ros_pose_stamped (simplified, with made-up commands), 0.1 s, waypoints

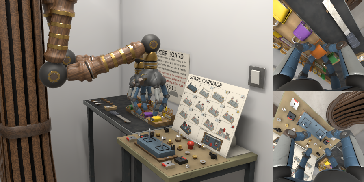R 374 -304 184, 0 0 -100, 10 100 0, 78, tips 0 -49 179, 49 0 179, 0 48 179, -48 0 179. L 577 152 71, 2 0 -100, -100 -2 -2, 42, tips 0 32 178, 28 0 178, 0 -29 179, -29 0 179. Base. Camera -354 -1538 598, 46 86 -23, 88 -47 0
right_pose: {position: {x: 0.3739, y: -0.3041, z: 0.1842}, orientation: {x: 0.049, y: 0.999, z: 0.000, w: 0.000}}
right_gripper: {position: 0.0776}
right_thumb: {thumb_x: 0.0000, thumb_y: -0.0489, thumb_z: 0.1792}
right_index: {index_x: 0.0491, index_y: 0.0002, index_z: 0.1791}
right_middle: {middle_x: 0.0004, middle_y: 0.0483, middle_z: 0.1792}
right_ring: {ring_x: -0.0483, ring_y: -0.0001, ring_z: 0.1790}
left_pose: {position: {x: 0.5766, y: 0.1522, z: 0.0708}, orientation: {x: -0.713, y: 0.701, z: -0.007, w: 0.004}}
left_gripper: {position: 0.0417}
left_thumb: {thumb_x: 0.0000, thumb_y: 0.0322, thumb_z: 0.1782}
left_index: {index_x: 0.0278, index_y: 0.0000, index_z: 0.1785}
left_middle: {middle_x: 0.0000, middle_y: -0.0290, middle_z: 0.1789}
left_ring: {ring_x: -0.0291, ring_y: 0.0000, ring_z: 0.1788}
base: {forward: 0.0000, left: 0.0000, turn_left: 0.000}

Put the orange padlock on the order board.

right_pose: {position: {x: 0.3740, y: -0.3035, z: 0.1844}, orientation: {x: 0.049, y: 0.999, z: 0.000, w: 0.000}}
right_gripper: {position: 0.0777}
right_thumb: {thumb_x: 0.0000, thumb_y: -0.0488, thumb_z: 0.1791}
right_index: {index_x: 0.0490, index_y: 0.0002, index_z: 0.1792}
right_middle: {middle_x: 0.0004, middle_y: 0.0486, middle_z: 0.1793}
right_ring: {ring_x: -0.0483, ring_y: 0.0000, ring_z: 0.1792}
left_pose: {position: {x: 0.5766, y: 0.1521, z: 0.0558}, orientation: {x: -0.714, y: 0.700, z: -0.006, w: 0.003}}
left_gripper: {position: 0.0270}
left_thumb: {thumb_x: 0.0000, thumb_y: 0.0131, thumb_z: 0.1687}
left_index: {index_x: -0.0013, index_y: 0.0011, index_z: 0.1624}
left_middle: {middle_x: 0.0007, middle_y: -0.0011, middle_z: 0.1630}
left_ring: {ring_x: 0.0008, ring_y: 0.0012, ring_z: 0.1627}
base: {forward: 0.0000, left: -0.0004, turn_left: 0.000}
